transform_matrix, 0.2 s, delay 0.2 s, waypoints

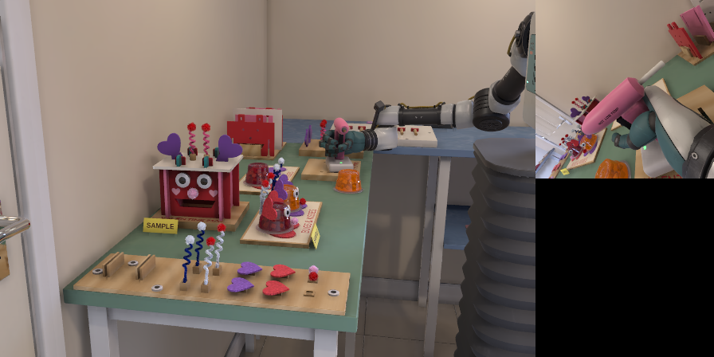R 499 -375 97, 26 96 -8, 97 -25 7, 10, tips 15 12 124, 20 36 103, 5 39 104, -8 24 76, -22 37 93. Base. Camera 354 1205 434, 19 -94 -27, -98 -20 0
matrix: -0.043 0.965 0.257 0.499 0.095 -0.252 0.963 -0.375 0.995 0.066 -0.081 0.097; gripper: 0.010; thumb: 0.015 0.012 0.124; index: 0.020 0.036 0.103; middle: 0.005 0.039 0.104; ring: -0.008 0.024 0.076; little: -0.022 0.037 0.093
base: 0.000 0.000 0.000

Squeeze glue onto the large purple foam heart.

matrix: -0.040 0.965 0.258 0.490 0.091 -0.254 0.963 -0.412 0.995 0.062 -0.077 0.100; gripper: 0.084; thumb: 0.016 -0.013 0.123; index: 0.021 0.086 0.125; middle: 0.004 0.087 0.125; ring: -0.012 0.087 0.121; little: -0.027 0.086 0.110
